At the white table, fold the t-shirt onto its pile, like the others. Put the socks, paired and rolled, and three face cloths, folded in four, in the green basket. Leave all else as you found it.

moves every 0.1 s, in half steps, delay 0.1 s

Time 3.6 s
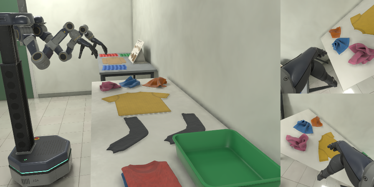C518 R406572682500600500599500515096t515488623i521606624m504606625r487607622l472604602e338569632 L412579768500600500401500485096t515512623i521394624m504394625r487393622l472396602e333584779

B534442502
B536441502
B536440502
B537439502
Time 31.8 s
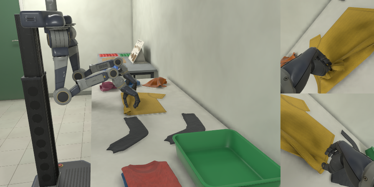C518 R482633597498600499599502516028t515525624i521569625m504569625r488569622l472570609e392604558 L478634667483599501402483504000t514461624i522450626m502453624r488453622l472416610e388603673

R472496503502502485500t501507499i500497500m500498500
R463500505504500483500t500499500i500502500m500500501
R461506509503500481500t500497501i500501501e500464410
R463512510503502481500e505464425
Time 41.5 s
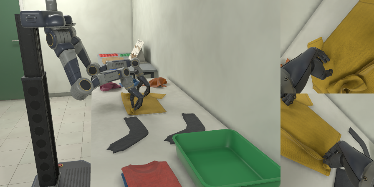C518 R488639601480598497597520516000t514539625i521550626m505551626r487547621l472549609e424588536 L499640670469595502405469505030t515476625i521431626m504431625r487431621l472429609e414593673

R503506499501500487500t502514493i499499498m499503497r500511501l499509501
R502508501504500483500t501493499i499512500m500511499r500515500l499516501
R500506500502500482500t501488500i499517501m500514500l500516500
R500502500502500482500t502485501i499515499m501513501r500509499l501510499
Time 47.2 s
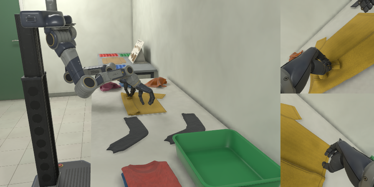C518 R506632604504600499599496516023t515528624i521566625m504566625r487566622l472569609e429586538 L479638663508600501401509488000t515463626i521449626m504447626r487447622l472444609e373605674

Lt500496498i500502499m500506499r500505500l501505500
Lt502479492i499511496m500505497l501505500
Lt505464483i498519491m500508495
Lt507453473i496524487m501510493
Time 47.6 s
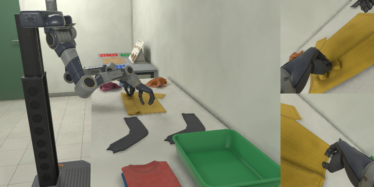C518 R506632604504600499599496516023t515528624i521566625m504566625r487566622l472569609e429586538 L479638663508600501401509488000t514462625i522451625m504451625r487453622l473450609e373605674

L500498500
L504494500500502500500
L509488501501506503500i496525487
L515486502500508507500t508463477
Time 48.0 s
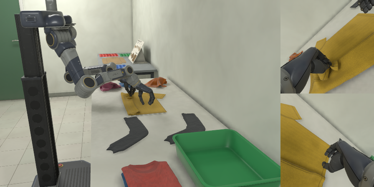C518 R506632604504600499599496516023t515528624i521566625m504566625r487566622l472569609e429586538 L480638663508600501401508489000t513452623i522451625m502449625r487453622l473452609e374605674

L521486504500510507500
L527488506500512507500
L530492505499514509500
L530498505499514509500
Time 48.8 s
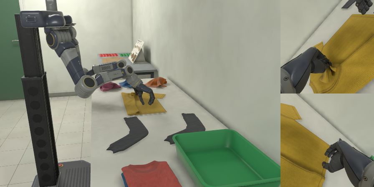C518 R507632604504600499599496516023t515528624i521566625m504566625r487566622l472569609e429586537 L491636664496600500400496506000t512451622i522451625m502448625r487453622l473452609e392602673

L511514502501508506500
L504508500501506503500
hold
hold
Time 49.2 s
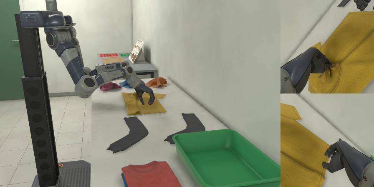C518 R506632604504600499599496516023t515528624i521566625m504566625r487566622l472569609e429586537 L494639665491600501401491513000t512451622i522451625m502448625r487453622l473452609e397601673

hold
L490504501502500494500
L482506498502500489500
L485504498501500491500
hold
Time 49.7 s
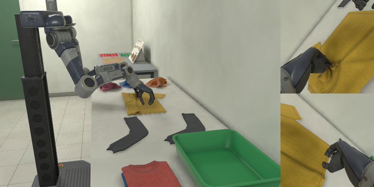C518 R507632604504600499599496516023t515528624i521566625m504566625r487566622l472569609e429586537 L492640664495600502401495513000t512451622i522451625m502448625r487453622l473452609e393602673

hold
hold
L497500501500500496500t508469481i496521489m503511494r500499500l499498500
L496502500502500489500t505488493i498506497m502502497r500491501l499495500
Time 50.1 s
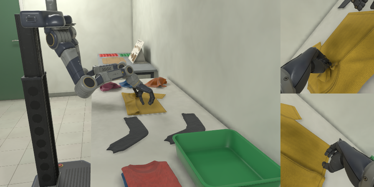C518 R506632604504600499599496516023t515528624i521566625m504566625r487566622l472569609e429586538 L492640664497600502401497513000t512451622i522451625m502448625r487453622l473452609e392602673

L496500500501500487500t503513501i499490500m502491499r500487501l499484501
L499498502501502487500t502522502i499485500m501490500r500487500l500483501
L502498501501502487500t504525503i499483499m501489500r501492499l501488500
L504500500501500491500t503517502m501493500r500493499l501494499
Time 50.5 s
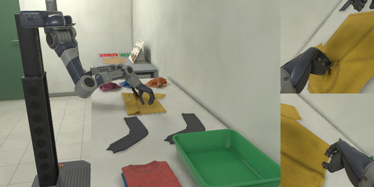C518 R506632604504600499599496516023t515528624i521566625m504566625r487566622l472569609e429586537 L492640664506600503401506513003t513459622i521443625m503440625r487441622l471438610e387603673

L506500502500500496500t501504500i500497500m501497500r500495500
L511500502
L517498504t499498500
L521498504
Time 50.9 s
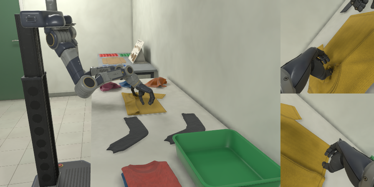C518 R506632604504600499599496516023t515528624i521566625m504566625r487566622l472569609e429586538 L494640665510599503401510514025t516474624i521433625m504433625r487434622l472432609e387604673

L524498503i500501500
L526498504t500499500
L526498504
L523500505
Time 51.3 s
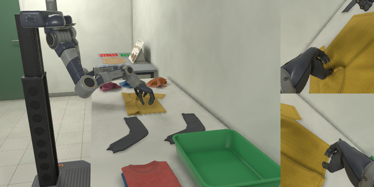C518 R506632604504600499599496516023t515528624i521566625m504566625r487566622l472569609e429586537 L500640665510599503401510514024t515473624i521434625m504434625r487434622l472432609e392602673

L523498505
L524496503
L524488503
L526478504
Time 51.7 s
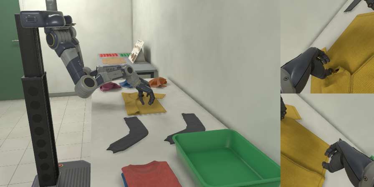C518 R506632604504600499599496516023t515528624i521566625m504566625r487566622l472569609e429586537 L506640666510599503401510514023t515472624i521435625m504434625r487434622l472432609e398601673

L524458503
L521444504
L512460503
hold
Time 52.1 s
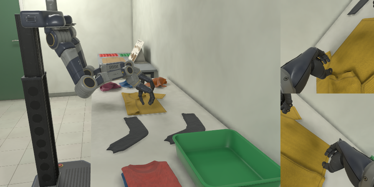C518 R506632604504600499599496516023t515528624i521566625m504566625r487566622l472569609e429586537 L511632667510599503401510514023t515472624i521435625m504434625r487434622l472432609e404598673

L498498499
hold
hold
B502500500
B511500500
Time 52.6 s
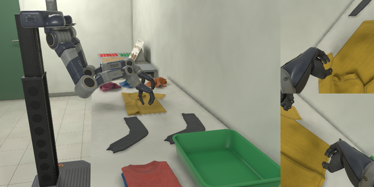C518 R506632604504600499599496516023t515528624i521566625m504566625r487566622l472569609e429586537 L512630667510599503401510514023t515472624i521435625m504434625r487434622l472432609e405598673

B524500500
B533500500
B534500500
B527500500
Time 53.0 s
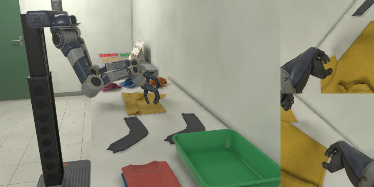C518 R517632605504600499599496516023t515528624i521566625m504566625r487566622l472569609e438586539 L523630669510599503401510514023t515472624i521435625m504434625r487434622l472432609e414597675

B513500500
R484490499501500498500
hold
hold
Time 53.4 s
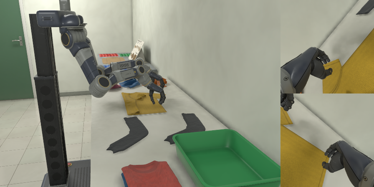C518 R522632607504600500599496516023t515528624i521566625m504566625r487566622l472569609e445586540 L528630670510599503401510514023t515472624i521435625m504434625r487434622l472432609e421598676

hold
hold
hold
hold
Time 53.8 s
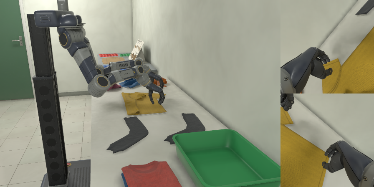C518 R522632607503600499599497516023t515528624i521566625m504566625r487566622l472569609e445586540 L528631670510599503401510514023t515472624i521435625m504434625r487434622l472432609e421597676

hold
hold
R513500494i500501500 L513502506500508504500i500499500
R529504488501500503500 L529508514497516508500
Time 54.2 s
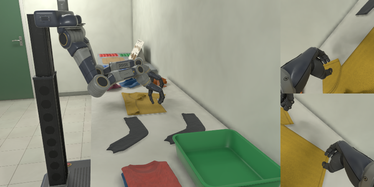C518 R522632606504600500599496516023t515528624i521566625m504566625r487566622l472569609e445586540 L528630670510599503402509514023t515472624i521435625m504434625r487434622l472432609e421598676

R537508486 L537514516497520508500
R536514485501500503500 L534522517498522511500
R527520487501500503500 L525524513499520509500
R517524492501500503500 L513522509498516506500
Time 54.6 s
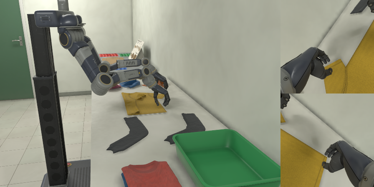C518 R531634603501600500599499516023t515528624i521566625m504566625r487566622l472569609e449583541 L536635673502600501404502530023t515472624i521434625m504434625r487434622l472432609e432591679

R507514497 L504514505498510503500
hold
hold
R501508503 L496508500
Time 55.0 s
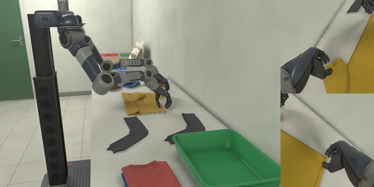C518 R532637602500600500599500516023t515528624i521566625m504566625r487566622l472569609e450583542 L537637674500600500407500536023t515472624i521434625m504434625r487434622l472432609e436588681

R504518505 L497518501
R506520506 L497522501
R504518505 L497518501
R501510503 L496510500
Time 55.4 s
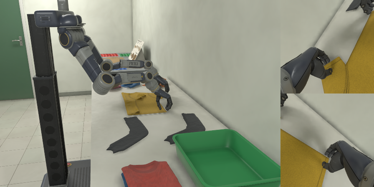C518 R534641603500600500599500516023t515528624i521566625m504566625r487566622l472569609e450583543 L537641674500600500406500535023t515472624i521434625m504434625r487434622l472432609e436588681

hold
L497498501
hold
hold
R497502501 L497500501
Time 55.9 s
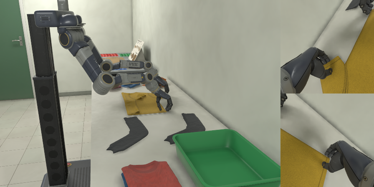C518 R534642603500600500599500516023t515528624i521566625m504566625r487566622l472569609e451584544 L537642674500600500406500535023t515472624i521434625m504434625r487434622l472432609e436588681

R497506501 L497504501
R498506499 L498506499
R500504500 L498504499t500501500
R499506502t500499500 L497506501
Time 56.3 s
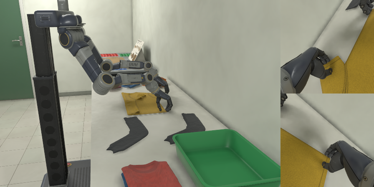C518 R534643603500600500599500516023t515528624i521566625m504566625r487566622l472569609e450584544 L537643674500600500406500535023t515472624i521434625m504434625r487434622l472432609e436588681

L497508501
Lr500502500l500502500
R498504499t500499501 Lt500496500i500502500m500501500r500505500l500504500
Rt501502500m500499500r500495500l500495500 Lt501491498i500504499m500502499r500504500l500504500
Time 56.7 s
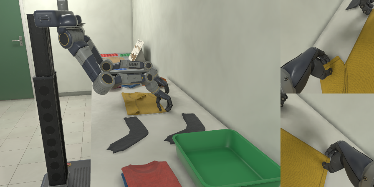C518 R534643604500600500599500516024t515528624i521566625m504566625r487566622l472569609e451584545 L537643674500600500406501535024t515472624i521434625m504434625r487435622l472433609e436588681

Rt501506499i500498500m500498500 Lt501487497i500506498m500503499
Rt501511497i500495499m500497499 Lt501491498i500504499r500502500l500502500
Rt502521493i500489497m500494498r500498500l501498500 Lt502484495i499508498m500505499
R496504500t504531486i500483494m500490496 L494504501t503474487i499515495m500508497l500502500
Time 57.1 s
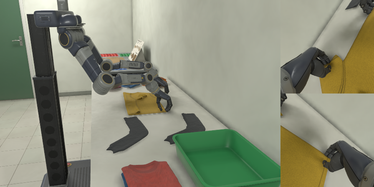C518 R534643603500600500599500516013t516535622i521563624m504563624r487562622l472564609e451584545 L537643674500600500406500535007t516461621i521439624m504437624r487439622l472437609e436588681

R493502500t504530484i499483493m501490496r500498500l500498500 L492504502t504473485i499517494m500510497r500502500l500502500
R491500499t503523487i499485494m501493498r500498500l500497500 L489504502t504474485i499517493r500503500l500503500
R491502499t503522488i499483494m500494499r500497500l500497500 L489506502i499519493m500507498
R493504500t504522487i500481493m500494498r500497500l500497500 L491506504t504475485i500520492m501508497r500503500l500503500
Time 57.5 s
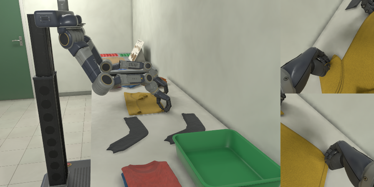C518 R533644603500600500599500516000t516548618i520560624m505556622r487559622l472561609e450585544 L536643674501600499406501535000t516454620i520440624m504442623r487442622l472439609e435588681

R493506500t504523486i500479492m500492497r500496500l500497500 L491506504t504474485i500521492m501509497r500503500l500503500
R491506499t503521487l500497500 L491506504i499521491r500503500
R491506499t503521487i498478491m500492497r500497500 L489508502t504474484i497521491m500509496l501502500
R490508501t502522487m501492497l500498500 Lt504473484i496522491m500510496r500502500l501502500
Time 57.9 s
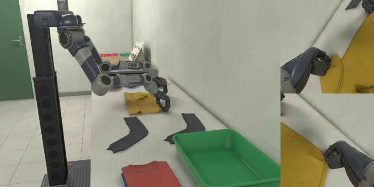C518 R532643603501600500599499516000t518551618i522560625m504554623r487555622l472557609e449585544 L535643675501600499406501535000t517452619i526443624m504443624r487445622l472443609e434589681

Ri499477491m501492497r500498500l500498500 L492506502t504475485i493518492r500502500l500502500
R496506495t505523486l500498500 Li495519492m501511496
Ri501476490m500491496r500498500 L496508502t506475485i497521491l500501500
Rt501524485m500493497r500498500l500498500 Lm501512495r500501500l500501500
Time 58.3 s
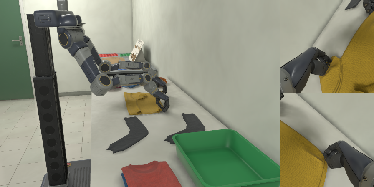C518 R531643603501600500599499516000t519551618i526558625m505551623r487553622l472555609e448585544 L535643675501600499406501535000t515451619i524444625m503442625r487447622l472445609e434590681

Lt505474484m501512495l500502500
Ri501475489 Lt506473484i497522490r500502500
Rm501493497r500499500l500499500
R498508499m501493497 Lm502513494
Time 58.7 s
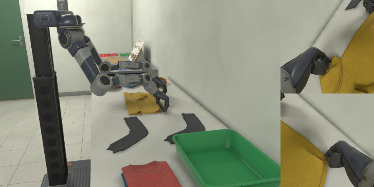C518 R531643603501600500599499516000t517554618i519560626m504549622r487551622l472553609e448585544 L535643675501600499406501535000t513451620i521443625m503442625r487448622l472447609e434590681

Rt502521486i498473488r500499500l500499500 Lt507473483i499524489l500501500
Rt504519488r500499500l500499500 L496510502
R496504502m500497499r500499500 L494506501m502514494
R492492502t504520487i496476489r500499500l500499500 L490490501r500501500
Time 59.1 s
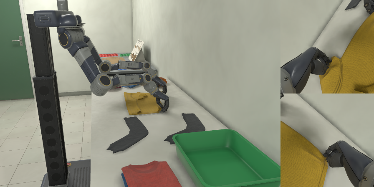C518 R531643603501600500599499516000t516557617i524557625m504546621r487550622l472552609e448585544 L535643675501600499406501535000t513451620i522443625m503442626r487449622l472448609e434590681

R490478501 L487474501t507472483
R489468498r500499500 L482458503
R488468497 L477456499
R489480498t506518488l501499500 L484474499t507472482i497524489m502515493l500501500
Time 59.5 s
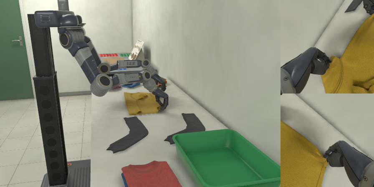C518 R530639603500600500599500516000t514559616i522555625m504546621r487549622l472551609e447585542 L532637675500600500406500535000t514450620i522443626m503442626r487450622l472448609e432591681

L494492501
R499500502 Lr500501500
Lt506471482
hold
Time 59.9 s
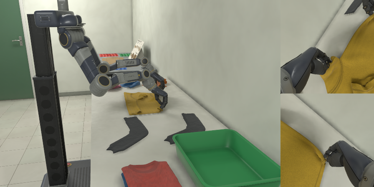C518 R529637603500600500599500516000t514559616i522555625m504546621r487549622l473550609e447585542 L531635675500600500406500535000t514451620i523444626m503442627r487450622l472449609e430592681

hold
R499494502499500502500 L491488499500496500500i496524488
R505492503500500504500t505510494i498484493m501500500r500504500l499504501 L487478499499492497500
R507492504498500506500t502488503i499499498m500511502r500508500l498512501 L484472499499490497500
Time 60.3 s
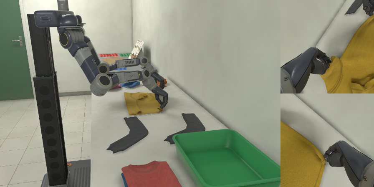C518 R529637603499600500599501516000t514559616i522555625m504546621r487549622l473550609e447585542 L530633675500600500406501533000t514450620i523443626m503442627r487451622l472449609e430592681

R508490505498500506500t501469508i500512500m500516503r500519500l500516500 L481468500499488497500
R510488506499500509500t501466508i500513500m499519503r500515500l501513500 L476466497499486497500
R510488506499500509500t500467509i500512501l501508499 L472466496500486496500
R510488506499500509500i499505501m500511502r500506500l500507499 L467466496500484496500
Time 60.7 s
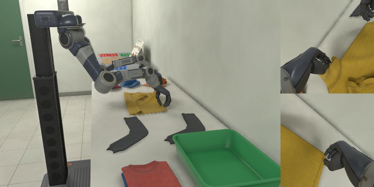C518 R532635604493600499598507516017t515532623i522567625m503562624r487566622l472567610e452582544 L526626674503600499403503524000t514450620i522443626m503442627r487451622l472449609e425595680

R513488506499500509500m501506501 L464468496499484497500
R513490509499500509500l500503500 L462472497499484497500
R512492510497500508500 L462476497499486497500
R511494509497500508500 L463480495499486497500
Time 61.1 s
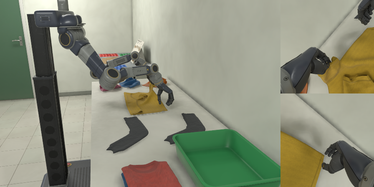C518 R534633605487599498598513516031t515524624i521570626m504570625r487571622l472572609e458578546 L519621674506600500401506513000t514450620i522443626m503442627r487451622l472449609e418599678

R512496508497500508500 L465484495499486497500
R509498508498500506500 L470488495499490497500
R505498508500500504500 L473490497499492497500
R502498504 L484494499
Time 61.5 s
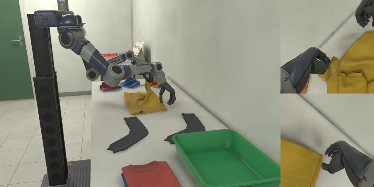C518 R537632607480598497597520516031t515524624i521570626m504570625r487571622l472572609e463574551 L511617672509600500400509503000t514450620i522443626m503442627r487451622l472449609e411601677

hold
hold
hold
L497500501
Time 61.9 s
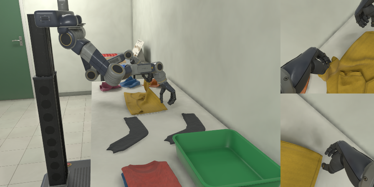C518 R537632608480598496597521516031t515524624i521570626m504570625r487571622l472572609e464574551 L510616672509600500400509501000t513450620i522443626m503442627r487451622l472449609e410602677

R497500505
R497502531500494504500
R496504554498490511500
R497506564497490512500
R496508566498488511500e529476563
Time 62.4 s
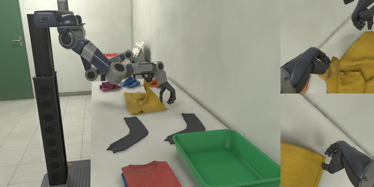C518 R537633614476597495595525519031t515524624i521570626m504570625r487571622l472572609e467572557 L510616672509600500400509502000t513450620i522443626m503442627r487451622l472449609e410602677

R489518569498488511500e523478569
R485528564498488511500e516486572
R484530540
R484524514
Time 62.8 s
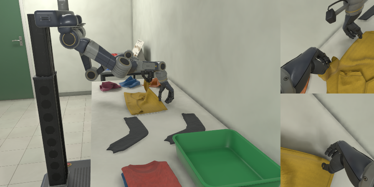C518 R535637628468594491590534527031t515524624i521570626m504570625r487571622l472572609e472568571 L510617672509600500400509502000t513450620i522443626m503442627r487451622l472449609e410602677

R476514497500500500500
R470504491
R468500487
R474498486
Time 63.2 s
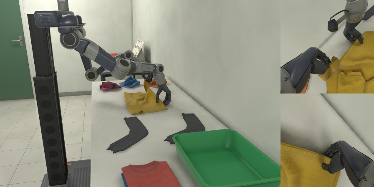C518 R530641629467594490590534528031t515524624i521570626m504570625r487571622l472572609e470571570 L510616672509600500400509502000t513450620i522443626m503442627r487451622l472449609e410602677

R487498480
R502498475
R507500474
R507498474
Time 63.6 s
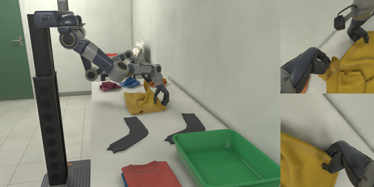C518 R528641625467594490590534528031t515524624i521570626m504570625r487571622l472572609e468573565 L510616672509600500400509502000t513450620i522443626m503442627r487451622l472449609e410602677

R507498474
R505498477
R505498477
R506498475
